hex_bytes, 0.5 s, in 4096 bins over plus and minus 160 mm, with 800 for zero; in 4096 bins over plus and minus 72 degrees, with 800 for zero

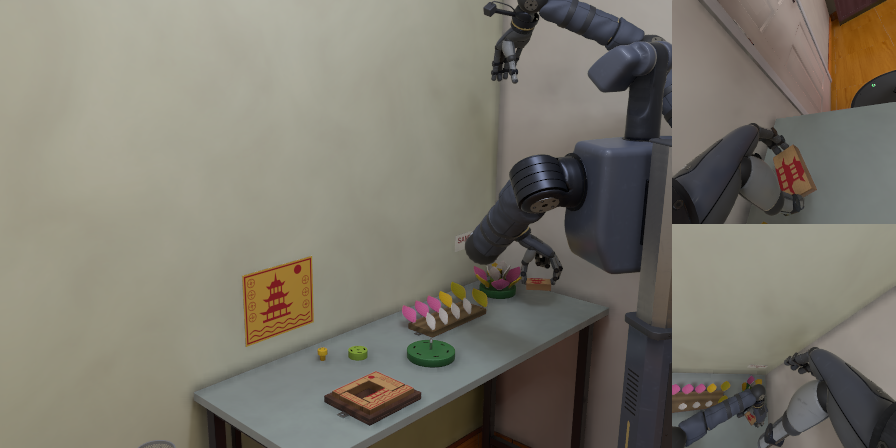R 438 129 1933, 0 100 0, -20 0 98, 96, tips 15 -12 123, 21 106 124, 4 106 125, -13 107 122, -28 104 102. L 589 721 2041, 0 100 1, -98 0 19, 65, tips 14 -4 125, 24 -84 125, 6 -85 125, -10 -40 62, -21 -40 56. Base. Camera 1509, 0 26 97, 100 2 0

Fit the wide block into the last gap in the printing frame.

800800800800800800000800800800800800800800800800800800800800800800B85D4266D8047FF4B879F8008008008008008008008008008027F47CF7F57F47D3800800800
